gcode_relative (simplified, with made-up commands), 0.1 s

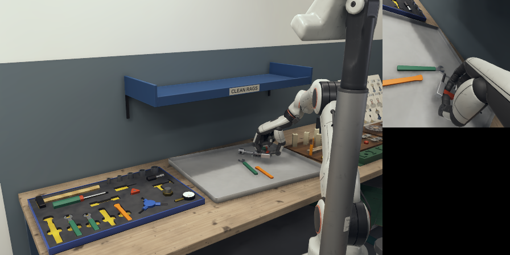R 682 -222 855, 2 2 -100, 76 65 3, 0, tips 24 51 154, 26 81 157, 9 64 89, -15 60 80, -31 60 72. Base. Camera -526 694 1436, 87 -39 -29, -41 -91 -1

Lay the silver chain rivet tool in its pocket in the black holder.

G91 G1 X-1.6 Y17.1 Z1.8 A-0.5 B0.1 C-4.0 S0.0
